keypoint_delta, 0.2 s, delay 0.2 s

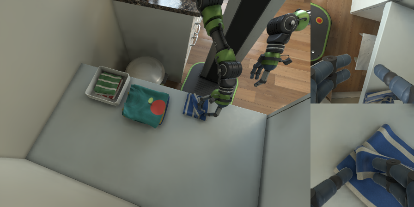R 209 794 276, -50 84 -23, -52 -7 85, 27, tips 0 -23 145, 12 22 147, -12 22 147. L 440 697 390, -6 96 -27, -18 -28 -94, 32, tips 0 25 146, 12 -24 147, -12 -24 147. Base. Camera 831, -5 93 37, 100 5 0

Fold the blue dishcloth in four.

R496506498499499503503500496t500500500i500500499m500500500 L500500500t500500500i500501500m500500500 B500500500
